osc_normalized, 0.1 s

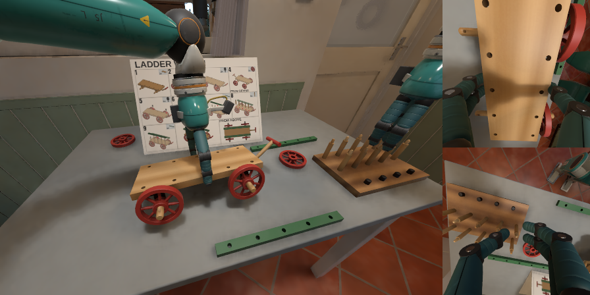R 443 -368 882, 1 0 -100, -49 87 0, 21, tips 0 -20 146, 12 19 147, -12 18 147. L 448 27 826, -21 -7 -98, -94 -25 22, 98, tips 0 59 146, 12 -56 147, -12 -56 147. Base. Head -3 36. Camera 196 -4 1049, 81 -4 -58, -5 -100 0

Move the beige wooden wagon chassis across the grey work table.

[0.000, 0.000, 0.000, 0.000, 0.000, 0.000, 0.67, 0.000, 0.000, 0.000, 0.000, 0.000, 0.000, 0.000, 0.000, 0.000, 0.000, 0.000, 0.000, 0.000, 0.000, 0.000, -0.31, 0.000, 0.000, 0.000, 0.000, 0.000, 0.000, 0.000, 0.000, 0.000, 0.002, 0.005, -0.010, 0.000, 0.000]
